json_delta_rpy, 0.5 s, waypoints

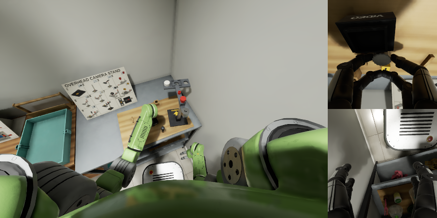R 216 -249 647, 0 0 -100, 0 100 0, 126, tips 18 -74 147, 18 74 147, -18 74 147, -18 -74 147. L 511 57 910, 41 10 -91, -25 97 0, 32, tips 18 23 146, 18 -25 147, -18 -5 140, -18 4 140. Base. Head -7 59. Camera 99 -9 1657, 51 -7 -85, -13 -99 0

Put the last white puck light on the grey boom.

{"right": {"thumb": {"thumb_x": 0.0, "thumb_y": 0.1, "thumb_z": 0.0}, "index": {"index_x": 0.0, "index_y": -0.1, "index_z": 0.0}, "middle": {"middle_x": 0.0, "middle_y": -0.1, "middle_z": 0.0}, "ring": {"ring_x": 0.0, "ring_y": 0.1, "ring_z": 0.0}}, "left": {"position": {"x": 4.0, "y": -9.6, "z": 47.2}, "rotation": {"roll": 0.1, "pitch": 0.5, "yaw": -3.0}, "grip": 0.14, "thumb": {"thumb_x": 0.1, "thumb_y": -38.5, "thumb_z": -21.5}, "index": {"index_x": 0.0, "index_y": 53.2, "index_z": -33.9}, "middle": {"middle_x": 0.0, "middle_y": 30.5, "middle_z": -21.2}, "ring": {"ring_x": 0.0, "ring_y": -30.5, "ring_z": -21.3}}, "base": {"forward": 0.1, "left": -0.1, "turn_left": 0.0}}
